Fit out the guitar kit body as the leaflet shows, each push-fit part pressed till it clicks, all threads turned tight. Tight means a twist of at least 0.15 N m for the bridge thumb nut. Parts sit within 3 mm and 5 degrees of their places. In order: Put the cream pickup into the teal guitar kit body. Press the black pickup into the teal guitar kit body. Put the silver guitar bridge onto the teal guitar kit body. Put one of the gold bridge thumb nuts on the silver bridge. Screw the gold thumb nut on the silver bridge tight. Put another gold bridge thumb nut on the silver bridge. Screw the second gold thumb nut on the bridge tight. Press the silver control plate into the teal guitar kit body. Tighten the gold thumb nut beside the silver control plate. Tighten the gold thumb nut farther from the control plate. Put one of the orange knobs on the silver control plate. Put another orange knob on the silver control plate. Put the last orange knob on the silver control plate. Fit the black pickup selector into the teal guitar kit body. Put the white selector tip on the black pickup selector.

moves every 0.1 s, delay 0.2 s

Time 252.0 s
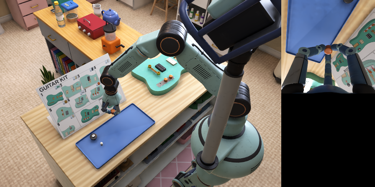C548 R472748447499600499435500576018t500483646i515509646m486508646e534625433

R540498538
R541498539
R540498539
R540498538
R540498538
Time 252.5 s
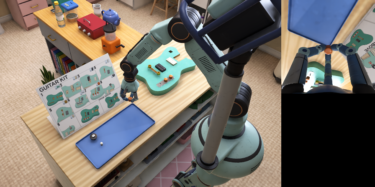C548 R494746468499600500436500577018t500483646i515509646m486508646e546618444

R540498538
R540498538
R540498538
R540499538500501499500i492496496
R541501538
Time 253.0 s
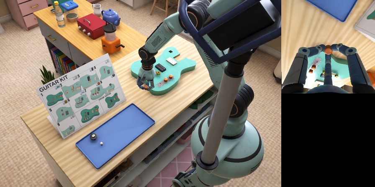C548 R516745489499600500436500577018t500483646i515509646m486508646e557615454

R538505536
R525512524
R512518512
R504515504
R501508501
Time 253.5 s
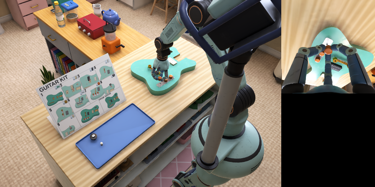C548 R535748508500600499437501577017t500483646i515509646m485508646e566617464

R500503500501500500500
R500502499
hold
hold
hold
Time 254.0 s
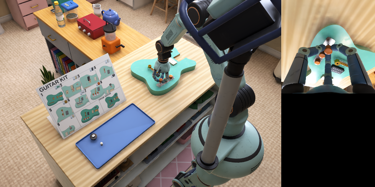C548 R536752509500600500437500577017t500483646i515509646m485508646e565620466

R500503500
R500505500
R500505500
R500503500
hold
R500501500
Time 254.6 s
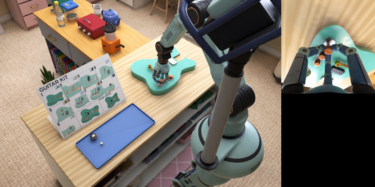C548 R536754509500600500437500577017t500483646i515509646m485508646e564620467

hold
hold
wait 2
R500501500500500499500
R499503500
R499504500
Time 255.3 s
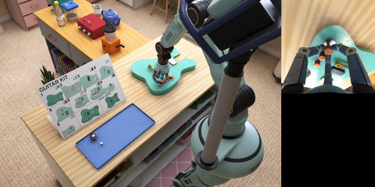C548 R536754509500600500437500577017t500483646i515509646m485508646e564621467

R500504500
R500504500
hold
hold
hold
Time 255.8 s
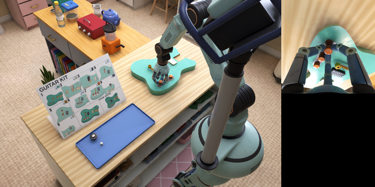C548 R536756509501600500437501577017t500483646i515509646m485508646e563622468

R500502500t500512495i485491491m515492492
R500505500t500520489i475485482m525486483
R500507500t500524486i471483477m530483478
R500508500
R500509500i471483478m529485479
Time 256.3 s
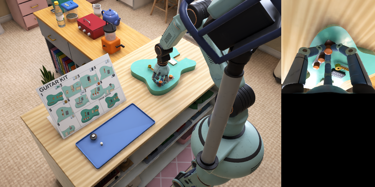C548 R536757509501600500437501577016t500484646i514508645m486507646e562623469

R500511500
R500510500t500523486i472483479m529485478
hold
R500506499
R500502499
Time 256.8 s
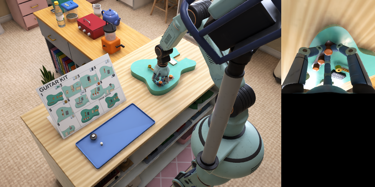C548 R536759509501600500436500577014t500485645i513508644m486505644e562624470

R500502500
hold
hold
R500500500
R499497500
hold
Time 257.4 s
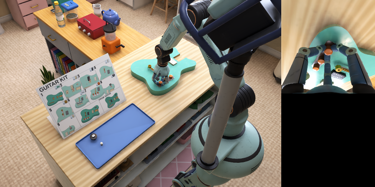C548 R536759509501600500436500577014t500485645i513509644m486505644e562624469

hold
Rt500518490i478486485m523489485
R500499500t500506497i492495496m509496496
Rt500499500i501500500m499500500
R500498499t500497500i502502500m498501500
R500498499t500496500i504502500m496502500
R500497500t500490500i509505500m492506500
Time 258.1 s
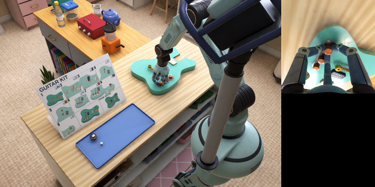C548 R536758509501600500436501577018t500483646i515509645m484506646e562623469

R500494500i509504501m491508501
R500489500t500494501i506503501m494506501
R500482500m498503501
R500478500
R500481500
